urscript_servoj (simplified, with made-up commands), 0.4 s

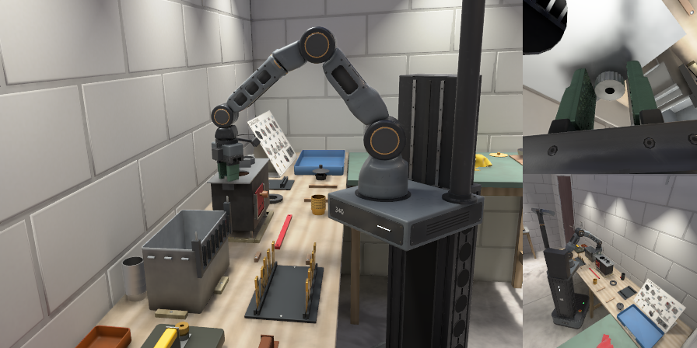R joints 44 29 102 0 49 -53, 390 -325 230, 0 -1 -100, -16 99 -1, 33. Torso joints 585. Base. Camera 1008 897 594, -50 -83 -26, -85 53 -4
servoj([0.7756, 0.4975, 1.7726, -0.0081, 0.8636, -0.9314])
rq_move(165)
set_torso([0.585])
set_base([0.000, 0.000, 0.0000])

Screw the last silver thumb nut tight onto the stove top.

servoj([0.7770, 0.4993, 1.7712, -0.0036, 0.8624, -1.2366])
